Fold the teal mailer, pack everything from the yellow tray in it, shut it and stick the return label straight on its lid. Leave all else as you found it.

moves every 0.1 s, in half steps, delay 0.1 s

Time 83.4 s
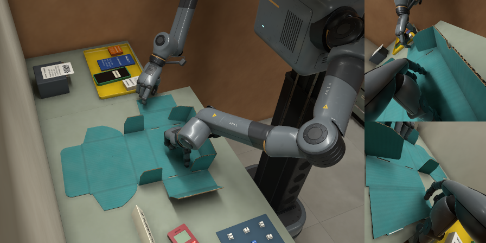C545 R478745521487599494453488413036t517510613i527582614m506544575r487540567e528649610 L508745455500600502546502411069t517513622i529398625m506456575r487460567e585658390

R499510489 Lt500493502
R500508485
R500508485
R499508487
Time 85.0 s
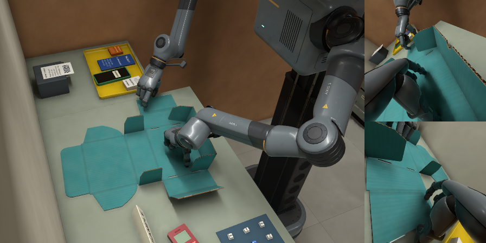C545 R478746519487599495453489412037t516510613i527582614m506544575r487540567e526650608 L508745455500600502546502411070t517513621i529399625m506456575r487460567e585658390

R501486490
R501482490
R501478488t506504499
R503468482e486468498
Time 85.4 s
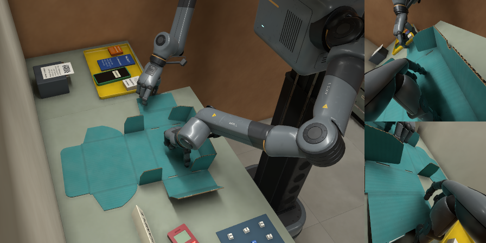C545 R478742519486599494454489412037t517509614i527582614m506544575r487540567e526647609 L508745455500600502546502411070t517513621i529399625m506456575r487460567e585658390

R504450474e480452497
R507438463t506504499e481452495
R509438455e483460494
R513444448t504504499
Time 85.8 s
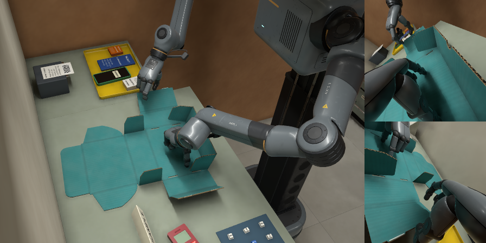C545 R479732515486599494453489412036t518510613i527582614m506544575r487540567e523638608 L508745455500600502546502411070t517513621i529399625m506456575r487460567e585658390

R514450444
R516456438t502502499
R517464434t501501500
R518476430t500501500
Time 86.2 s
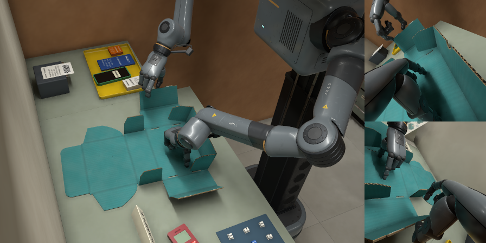C545 R483721504487599494453488412034t521512612i527582614m506544575r487540567e518634605 L508745455500600502546502411070t517513621i529399625m506456575r487460567e585659390

R518484428t499500500
R518492430t498500500
R517500434e468530455
R513506441t499500501
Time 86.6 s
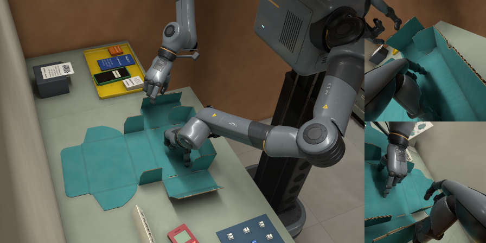C545 R488717489487599494453489412035t519511612i527582614m506544575r487540567e512639598 L508745455500600502546502411070t517513621i529399625m506456575r487460567e585658390

R510510451t499500501
R501502480
R487484517
R481468541
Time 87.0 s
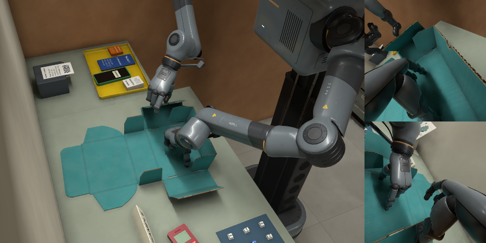C545 R491717480487599494453489412036t517510613i527582614m506544575r487540567e508644591 L508745455500600502546502411069t517513621i529398625m506456575r487460567e585658390

R479460548
R476464537501494496500
R468474521503482495500
R464488503504474491500
